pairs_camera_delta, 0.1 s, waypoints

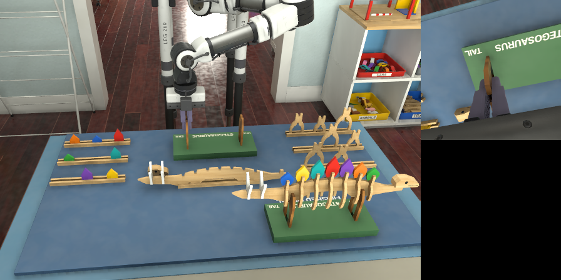R -73 -46 1139, -1 81 58, 100 -5 8, 6. Base. Camera 739, 1 -81 -59

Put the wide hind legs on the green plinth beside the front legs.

position x=+0 y=+0 z=+1 rotation rx=+0.0 ry=-0.1 rz=+0.1 grip=+10 | base forward=+0 left=+0 turn_left=+0.0
